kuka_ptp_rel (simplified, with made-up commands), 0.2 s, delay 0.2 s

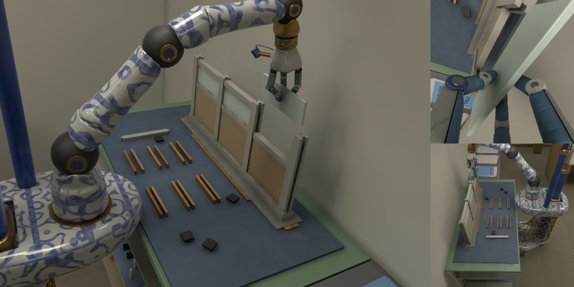R joints 7 33 1 47 1 89 -5, 633 -53 380, 19 1 -98, 98 0 19, 1, tips 0 -16 145, 4 2 145, -5 2 145. Torso joints 584. Base. Camera -46 -853 818, 43 74 -51, 89 -46 9

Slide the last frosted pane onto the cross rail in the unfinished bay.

PTP_REL {A1 0.29, A2 0.61, A3 0.15, A4 0.01, A5 0.22, A6 0.33, A7 -0.49}
GRIP(37.7)
